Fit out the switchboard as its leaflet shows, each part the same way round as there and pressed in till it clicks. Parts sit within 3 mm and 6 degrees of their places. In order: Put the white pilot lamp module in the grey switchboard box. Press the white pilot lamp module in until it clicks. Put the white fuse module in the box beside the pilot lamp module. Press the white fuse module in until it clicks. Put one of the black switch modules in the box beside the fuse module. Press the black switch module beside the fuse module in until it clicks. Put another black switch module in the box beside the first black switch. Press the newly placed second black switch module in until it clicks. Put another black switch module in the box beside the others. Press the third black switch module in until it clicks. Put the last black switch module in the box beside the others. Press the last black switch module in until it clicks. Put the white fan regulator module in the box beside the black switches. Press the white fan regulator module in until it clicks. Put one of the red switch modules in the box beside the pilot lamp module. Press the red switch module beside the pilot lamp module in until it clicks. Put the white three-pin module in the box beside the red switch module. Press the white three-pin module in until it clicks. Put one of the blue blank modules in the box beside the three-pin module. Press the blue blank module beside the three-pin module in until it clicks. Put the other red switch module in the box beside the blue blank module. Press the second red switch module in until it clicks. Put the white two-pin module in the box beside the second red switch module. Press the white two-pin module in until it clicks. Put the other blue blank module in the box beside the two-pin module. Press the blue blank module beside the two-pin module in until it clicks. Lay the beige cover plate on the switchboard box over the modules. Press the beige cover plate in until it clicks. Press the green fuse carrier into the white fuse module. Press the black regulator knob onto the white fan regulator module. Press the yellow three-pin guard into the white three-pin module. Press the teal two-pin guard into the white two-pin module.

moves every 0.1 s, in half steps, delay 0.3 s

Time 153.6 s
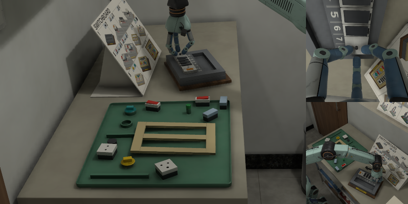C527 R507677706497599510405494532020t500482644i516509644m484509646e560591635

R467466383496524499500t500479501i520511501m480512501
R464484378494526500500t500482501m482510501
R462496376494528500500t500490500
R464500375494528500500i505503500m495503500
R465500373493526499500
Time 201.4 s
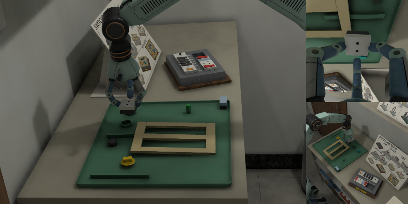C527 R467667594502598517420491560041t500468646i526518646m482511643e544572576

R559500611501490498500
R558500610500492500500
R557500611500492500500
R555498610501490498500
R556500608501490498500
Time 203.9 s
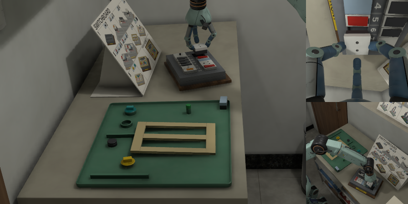C527 R526671706497599516405492531041t500468646i528517647m482511643e570573629

R500520500496500499500
R500516497
R500510497502500501500
R501508498506500502500
R500508497507500501500t500507499i493492497
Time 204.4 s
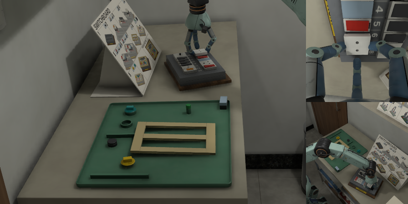C527 R526676706498600509405495532041t500468646i528517647m482511643e569578633

R500508497t500502500i498497499
Rt500499500i501500500m499501500
Rt500497499i503501500m497502500
Rt500495499i505502500m495503500
Rt500490500i510504500m486508502
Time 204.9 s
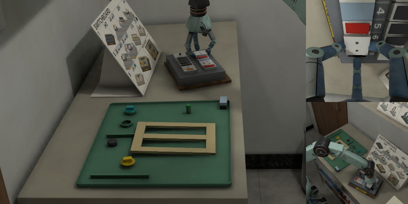C527 R526678706497599513405493531042t500467647i528518646m482511643e569577632

Ri507503500m486508503
Rt500496501i504502500m488507503
Rm493504502
Rm496502501
R500496500m500499500
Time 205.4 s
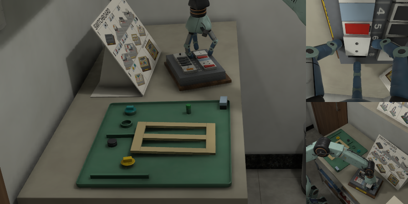C527 R526678705497599513405493531064t500457646i536521646m469518645e569577632

R498484499t500504499i495497499m505496499
R501470496t500505500i496497500m504497500
R501470490503500500500t500512500i490494500m510494500
R501478490t500512500i491494500m510495500
R499490492502498501500t500512500i490494500m510494500
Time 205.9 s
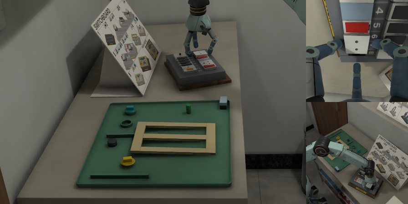C527 R526676705497599513405493532063t500459647i535520646m467519646e569576631

R500496497t500512500i490494500m510495500
R500500500500500500500t500505500i491495500m504498500
Rt500505500i496498500m504498500
Rm501499500
R500506503t500505498i496498498m506497498
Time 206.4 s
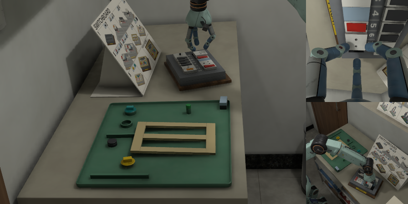C527 R526671703497599515405492531032t500477647i522512646m480512647e570572628

R500514503t500501500i499499500m501499500
R500518503t500502499i497498499m503498499
R500518500t500499501i501501501m499500501
R500520500i500500501m499501501
R500524497
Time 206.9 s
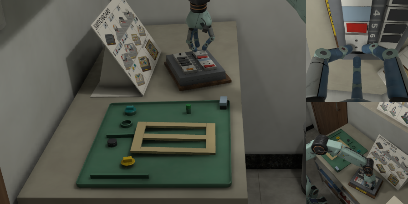C527 R526674704497599514405492531022t500481646i517510646m484509646e570573629

R500528497i501501502
R500530500t500498501
R500526500i502501502
Rt500497502
R500526500t500496502
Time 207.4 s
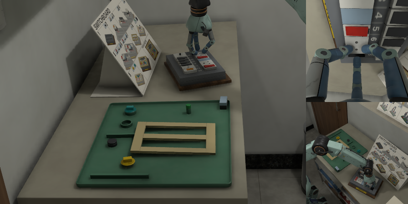C527 R526676704497599515405492531022t500482645i516510646m483510647e569574630

Ri503501502
Rt500495503
R500506497
R501478496t500492503i506502503m497501500
R503456463500486497500t500477502i519509502m487507500
R506446417497466495500t500478500i519510500m482510500
R510460383495454493500t500485499i514508499
R510482373495450493500t500495498i506504498
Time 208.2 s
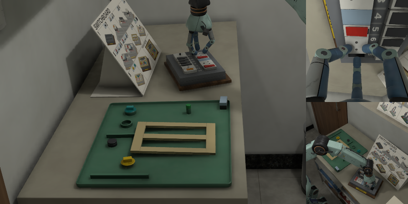C527 R526675703497599514405493531026t500478648i518511647m483510647e569573629

R512494369494448492500t500500499
R512498369494448492500
R513498367492446493500
R513498367491448495500
R513502367491446495500
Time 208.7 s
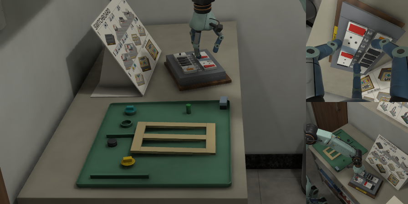C527 R528667674498599510400499490065t500459647i535520647m465520647e574556610

R513506367491446495500
R512516375491450495500
R511528382493452496500
R507540413494464498500
R504546453496482499500
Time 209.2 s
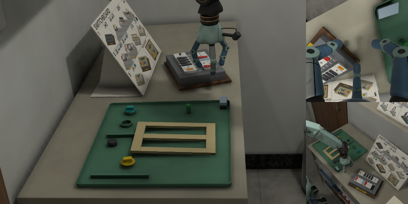C527 R532667637499600504418502443066t500459647i535520646m465520647e580546592

R502536480496492499500
R501516493
hold
hold
R499510502
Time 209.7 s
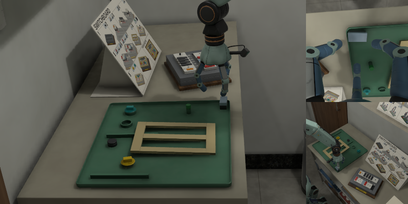C527 R533677618501600500436501423066t500459647i535520646m465520647e578546588

R499522502500500503500
R500528500
R500530500
R500528500
R500524500t500506500i495497500m506497500
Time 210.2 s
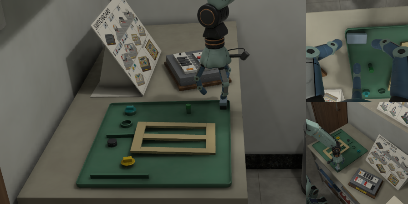C527 R533679617500600500436500423066t500459647i535520646m465520647e577547589

R500514500t500512500i490494500m511494500
Rt500512500i490494500m511494500
Rt500502500i498499500m502499500
Rt500503498i495496498m504498498
Rt500507497i491493496m506496496
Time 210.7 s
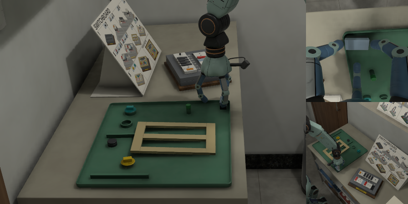C527 R533686617500600500436500423057t500464647i532518646m469518647e572550592

R500496500t500509497i490492496m509495496
R500474500t500510497i490492496m508495497
R499446504500502500500i491491497m505497499
R496428534500512500500i492490497
R493426568500524500500i493489497
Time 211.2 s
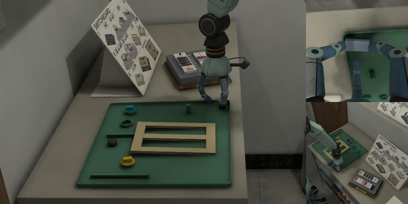C527 R533686617500600500436500423044t500467646i527518646m479512644e572550591

R488446599500536500500
R485472617501542498500
R485490628500544497500i493488497
R488498628500544500500
R488500628503546500500
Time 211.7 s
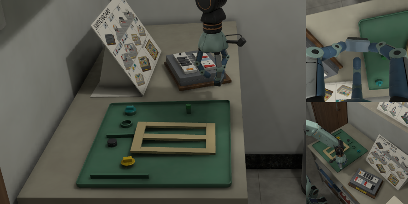C527 R532669631499600500424499435039t500468646i526519646m484509643e580546591

R487500627503546500500
R487502627503546500500
R485502628503546500500
R487502630503546500500
R487504627502544501500
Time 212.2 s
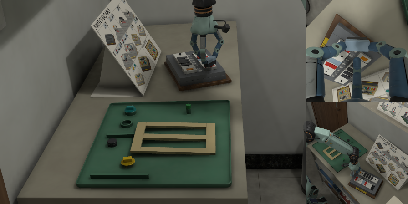C527 R529667666500600500404500473040t500468646i527518646m484509643e574556610

R487506624502542501500i493487496
R487508614503540500500
R491514586503530500500
R495518554502520501500
R496512526502510501500
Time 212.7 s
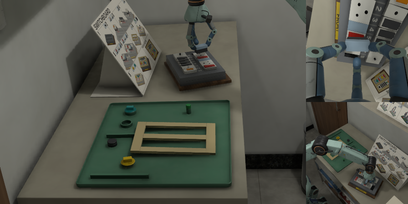C527 R525668701500600500401500515040t500468646i527518646m484509643e569577632

hold
hold
hold
R499508502
R499514504497498500500
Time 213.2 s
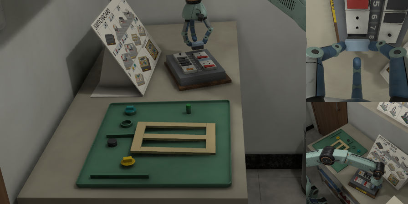C527 R524671714501600500405500532040t500468646i528517646m484509643e568591641

R499518502493498499500
R500522500490500499500
R500524500493500499500
R500520500496500499500
R501514498
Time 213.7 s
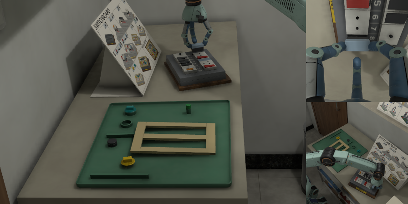C527 R524673714501600498405501531040t500468646i528517646m484509643e568595643

R501512498502500501500
R500508497506500502500
R500504497509500502500t500507498i493492497
R501500498507500501500t500502499i498497499
R500500500t500499500i501501500m499501500
